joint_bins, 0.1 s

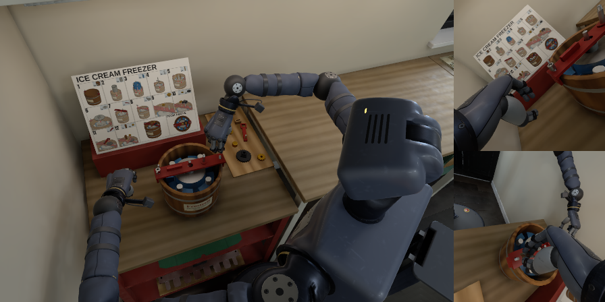R joints 82 44 -83 94 114 -69 -57, 501 -119 262, 0 0 -100, -19 98 0, 7, tips 15 34 124, 23 56 125, 6 57 125, -10 43 56, -22 42 51. L joints 73 49 -90 85 97 -21 -21, 647 169 192, 24 -24 -94, -66 67 -34, 24, tips 15 -27 124, 24 -66 126, 7 -66 125, -10 -40 66, -21 -40 59. Torso joints 725. Base. Camera 101 396 1063, 36 -51 -78, -76 -64 6

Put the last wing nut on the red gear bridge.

125 129 128 129 126 130 127 0 128 128 128 128 128 128 128 128 128 128 128 128 128 128 128 128 128 128 128 128 128 128 65 128 128 128 128 128 128 128 128 128 128 128 128 128 128 128 128 128 128 128
